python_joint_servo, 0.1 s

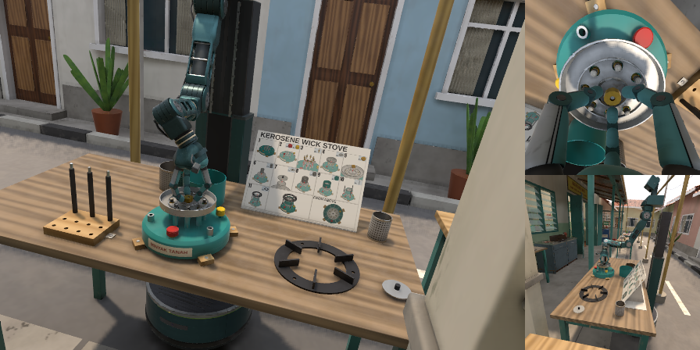R joints -13 20 78 39 -93 99, 472 162 141, 0 -1 -100, 14 -99 1, 34, tips 0 -26 152, 22 13 152, -22 13 152. Torso joints 827. Base. Camera 1309 621 595, -89 -26 -36, -32 94 12
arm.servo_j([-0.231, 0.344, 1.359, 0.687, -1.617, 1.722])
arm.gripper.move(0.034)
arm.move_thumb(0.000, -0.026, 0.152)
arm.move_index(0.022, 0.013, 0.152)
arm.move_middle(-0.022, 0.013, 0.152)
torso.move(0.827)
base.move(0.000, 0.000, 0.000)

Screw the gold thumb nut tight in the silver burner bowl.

arm.servo_j([-0.238, 0.463, 1.145, 0.665, -1.849, 1.290])
arm.gripper.move(0.026)
arm.move_thumb(0.000, -0.019, 0.152)
arm.move_index(0.018, 0.011, 0.152)
arm.move_middle(-0.018, 0.011, 0.152)
